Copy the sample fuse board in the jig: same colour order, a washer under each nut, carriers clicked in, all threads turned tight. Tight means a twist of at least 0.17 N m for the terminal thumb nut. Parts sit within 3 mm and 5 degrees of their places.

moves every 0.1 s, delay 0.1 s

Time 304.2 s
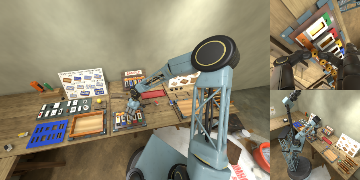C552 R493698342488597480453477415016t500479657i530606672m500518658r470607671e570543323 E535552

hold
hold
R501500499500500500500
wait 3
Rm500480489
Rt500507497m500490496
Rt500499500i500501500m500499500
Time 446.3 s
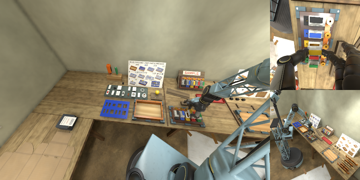C552 R622684338500600500509500600035t500470675i530594676m500529678r470597676e596517284 E535552

R500503500
hold
hold
hold
hold
R500501499500501501500
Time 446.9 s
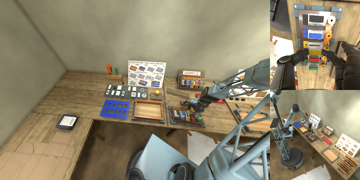C552 R622686338500600501508499600035t500470675i530594676m500529678r470597676e596518285 E535552

R500503498500503504500
R500504498500503504500
R501505499
R499505500m500459481
R499505500
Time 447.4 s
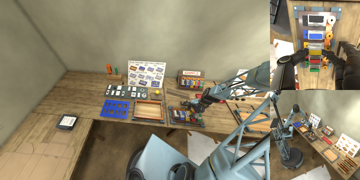C552 R622688338496600501512500599035t500470675i530594676m500529678r470597676e600519285 E535552

R500504499
R500504499
R500505500
R500505500
R500506499
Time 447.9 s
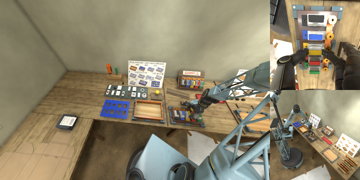C552 R622690338496600501512500599035t500470675i530594676m500529678r470597676e600520286 E535552

R500507499
R500507499
R499509499
R499510499
R500510499
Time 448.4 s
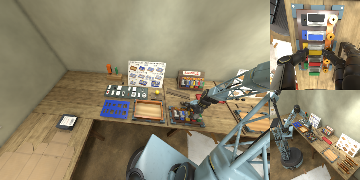C552 R622691338496600501512499599035t500470675i530594676m500529678r470597676e601521288 E535552

R500511499t500525491m500461483
R500513499
R500500500
hold
hold
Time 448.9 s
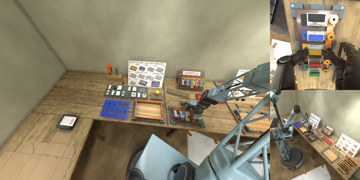C552 R622692338497600502512498599035t500470675i530594676m500529677r470597676e601521287 E535552

hold
hold
hold
R500500500500500500500
hold
hold
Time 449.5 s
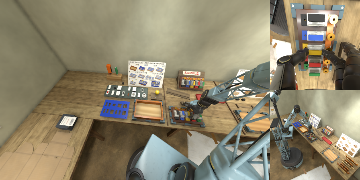C552 R622692337497600502512498599035t500470675i530594676m500529677r470597676e601521287 E535552

hold
Rt500518494m500471489
Rt500505499m500491498
Rt500499500m500500501
Rm500501500
Rm500501500
Rt500500499
Rt500497500i500504498m500503500r500503498
hold
Rt500497500
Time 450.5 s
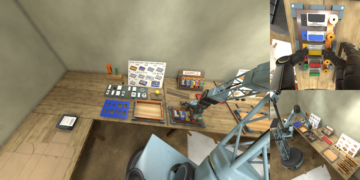C552 R622692338497600502512499599041t500467675i530595676m500531678r470598675e601521287 E535552

Rt500499500m500503500
R500498500r500501500
R500490500499500500500m500503500
R500482500
R500478500i500513493r500511493
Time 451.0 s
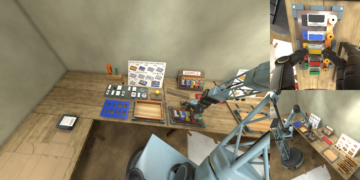C552 R622689337497600501512499599046t500465675i530598674m500534677r470601674e600520286 E535552

R500478499499500499500t500499501i500518490r500515490
R500484500r500515490
R499491501i500514490r500514490
R500498500500500500500t500499500i500510492r500509492
Ri500508494m500500501r500506495
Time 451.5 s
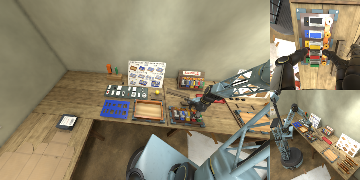C552 R622681337498600500512500599048t500464676i530620661m500535677r470621660e595515280 E535552

Rr500503497
Ri500502499
Rr500501499
hold
R500498500t500498500m500502500
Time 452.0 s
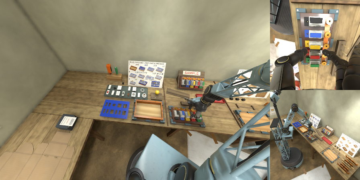C552 R622681337498600500512500599048t500463676i530623659m500535678r470625657e595515281 E535552

R500492500t500494500i500502498m500505500
R500483500m500505500
R500469500500500499500
R500458500
R500455500500500499500i500503497
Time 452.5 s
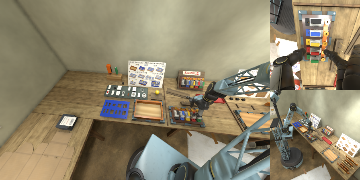C552 R622668337499600501512499599058t500458676i530623659m500540678r470625657e589510272 E535552

R500461500499500499500
R500472500
R500481501
R501489500
R501494500
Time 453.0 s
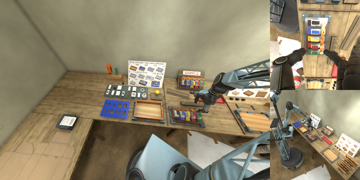C552 R622654337500600500512500599059t500458676i530622659m500540678r470625656e583505264 E535552

hold
hold
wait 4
R500501500
hold
hold
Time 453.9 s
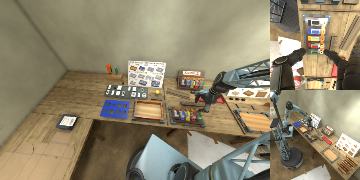C552 R622654337500600500512500599059t500458676i530622659m500540678r470625656e583505264 E535552

hold
hold
hold
hold
hold
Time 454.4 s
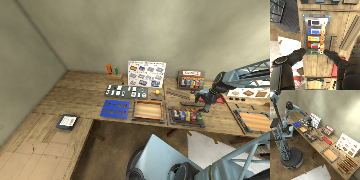C552 R622654337500600500512500599059t500458676i530622659m500540678r470625656e583505264 E535552

hold
hold
hold
hold
hold
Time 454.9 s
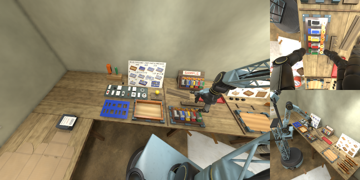C552 R622654337500600500512500599059t500458676i530622659m500540678r470625656e583505264 E535552

done
